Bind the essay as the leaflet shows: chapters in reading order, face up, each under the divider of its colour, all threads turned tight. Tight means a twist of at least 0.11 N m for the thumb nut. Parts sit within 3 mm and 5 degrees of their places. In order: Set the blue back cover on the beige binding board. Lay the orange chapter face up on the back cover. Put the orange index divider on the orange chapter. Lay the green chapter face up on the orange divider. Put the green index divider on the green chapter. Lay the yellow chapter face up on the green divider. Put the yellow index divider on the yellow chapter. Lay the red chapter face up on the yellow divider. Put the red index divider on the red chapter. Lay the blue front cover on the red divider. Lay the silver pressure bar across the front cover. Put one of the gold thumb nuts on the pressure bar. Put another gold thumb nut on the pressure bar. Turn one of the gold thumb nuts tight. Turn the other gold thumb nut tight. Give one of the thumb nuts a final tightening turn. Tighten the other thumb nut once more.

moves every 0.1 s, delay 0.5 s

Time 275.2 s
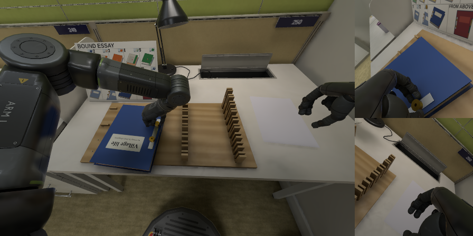C550 R588569307500600500504500600030t515525624i524569625m507569626r490540566l479539559e632554228 L472607335500600500598500483016t515469624i523438625m506438624r490460565l479461559e428530313 E513540

L498499500500535499500t501487496i499504499m500505498l500500498
L498499500500546499500t500487496r500499497l500500498e476491491
L498499500500552500500l500499498
L499499500500553500500m500505499e462494485
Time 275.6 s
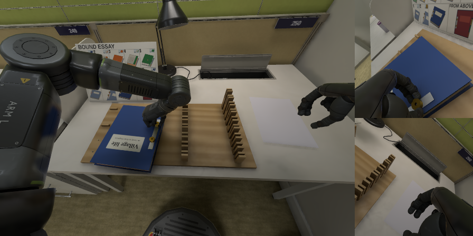C550 R588570308500600500504500600030t515525624i524569625m507569626r490540566l479539559e632555228 L472608335500600500597500477013t516468624i523439624m506439624r490460561l479460555e427530313 E513540

L499498499500554499500t499487496m500504499r499499499l500499499
L499499499501554499500e448511477
L499499499501553499500t498489497i500503499r499499499
L499499499500553499500r500499499
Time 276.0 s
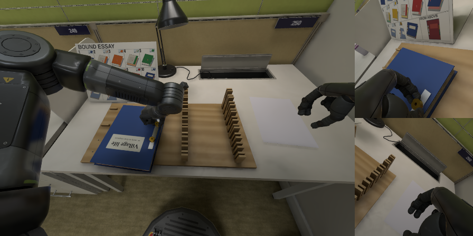C550 R587569307500600500504500600030t515525624i524569625m507569626r490540566l479539559e632555229 L472607335500600499573500432014t516468624i523439625m506440624r491459558l479460553e417526309 E513540

L499499499501549499500t497490497m500504499r500498499
L499499499501543499500e478501480
L500499499500539500500t497491497
L500499499500535500500t496492497
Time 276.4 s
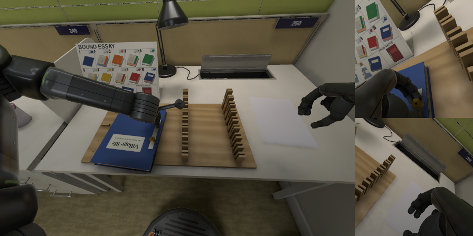C550 R588569307500600500504500600030t515525624i524569625m507569626r490540566l479539559e633555228 L472607335500600499495499400014t517468624i523438625m506439624r490458557l478458551e397529300 E513540

L500499499500531499500t496492498m500504498e495503496
L499499500500529499500e493514498
L499499500500530499500t495491497e493526500
L499499500500533499500t494492497e495532503
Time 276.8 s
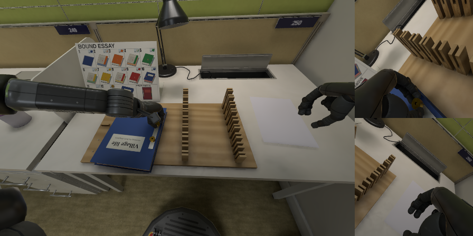C550 R588569308500600500504500600030t515525624i524569625m507569626r490540566l479539559e633555228 L472608335499600499441499420014t517467624i523438625m506439625r490457556l478458551e387530292 E513540

L499498500500535499500e501532507
L499498500500538499500e507528511
L499499500500545499500t493491497m500505498
L500499499500551500500t496493498m500504499
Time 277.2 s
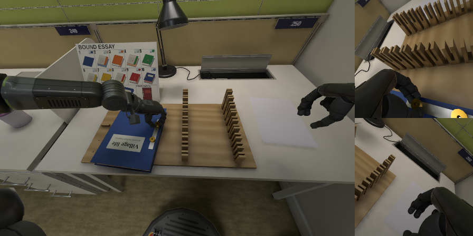C550 R588569308500600500504500600030t515525624i524569625m507569626r490540566l479539559e633555229 L472608335499600499409499459013t518467624i523438625m506439625r490457556l478458551e385535291 E513540

L501499498500554500500t499493498e536507528
L500498497500549500500t499492498i499506499
L499498498500534500500t501494498i499506498m501500499
L499499498500522500500t501493499i499508498m501500500
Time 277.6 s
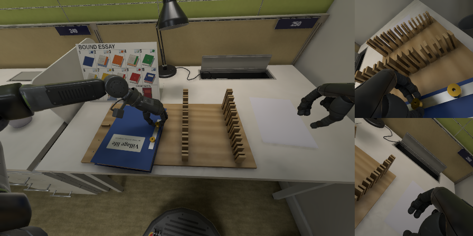C550 R588569308500600500504500600030t515525624i524569625m507569626r490540566l479539559e633555228 L471608335500600500401500515013t514466623i524437625m506439624r490457556l478458551e388546296 E513540

L498499499500518500500t500494498i500506498
L498499499500518501500t500493498i499507498m500501500e516498509
L499500499500518501500t500494499i499505499
L499500500500519500500i499506499m500501500
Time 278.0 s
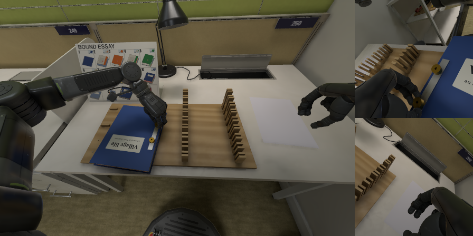C550 R588570307500600500504500600030t515525624i524569625m507569626r490540566l479539559e632555228 L472608335500600500429500570012t513466623i524436625m506442624r490457556l478458551e401549305 E513540

L499499500500521500500e519495508
L498499499500519501500t500496499i499505499m500499501r500501501
Lt501499500i499504499m500498501r500501502l500500501
L497500499500503500500t501500500i499503499m500497501r500501503l500501502
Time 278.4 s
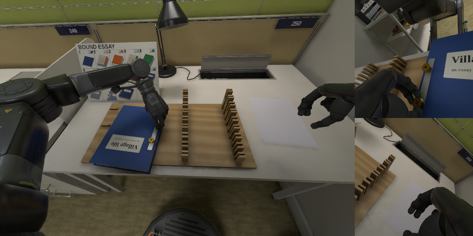C550 R588569307500600500504500600030t515525624i524569625m507569626r490540566l479539559e632555228 L472607335500600500450500587014t514467624i524436625m506441624r490457556l478458551e407549309 E513540

Li500503499r500501503l501501503
Lt501500500r500501503l501501503
L499499499500500500500i500502499r500501503l501501503
Lt502500500m500501500r500501503
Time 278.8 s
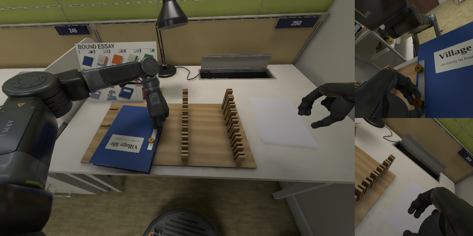C550 R588570307500600500504500600030t515525624i524569625m507569626r490540566l479539559e632555228 L472607335500600499476501597013t514467624i524436626m506441625r490458557l478458552e413548311 E513540

Lm500501499l500500502
Ll500500501
Lm500501500
Lt500499500i500501500m500500501
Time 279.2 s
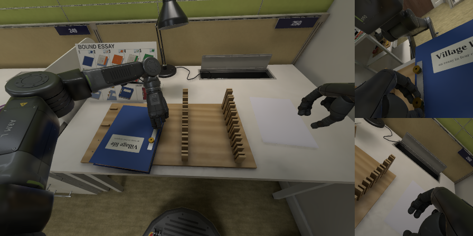C550 R588570307500600500504500600030t515525624i524569625m507569626r490540566l479539559e632555228 L472607335500600499477501597015t514468624i524436626m506438626r490459560l479460555e413548311 E513540

Lt500501500i500499500m500499500r500500499l500500499
Li500498500m500498500
Lt500503500i500498500m500497500
Lt500503500i500497500m500497500
Lt500505500i500497500m500496500r500500502l501500501
Lt501503500i500499500l500500502
Lr500500502
Lr500500502l500500502
